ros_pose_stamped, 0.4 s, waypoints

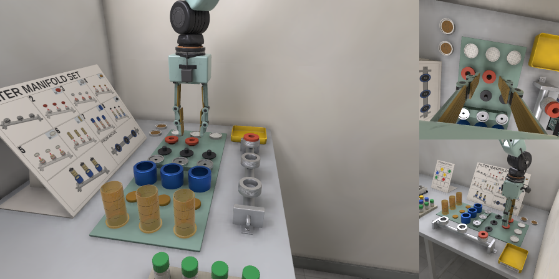R 751 -484 69, 0 0 -100, -100 -1 0, 60. Camera 581 267 389, 13 -90 -43, -99 -15 2
pose: {position: {x: 0.7514, y: -0.4836, z: 0.0694}, orientation: {x: -0.711, y: 0.703, z: 0.000, w: 0.001}}
gripper: {position: 0.0601}

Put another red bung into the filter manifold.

pose: {position: {x: 0.7521, y: -0.4840, z: 0.0437}, orientation: {x: -0.711, y: 0.703, z: -0.001, w: 0.001}}
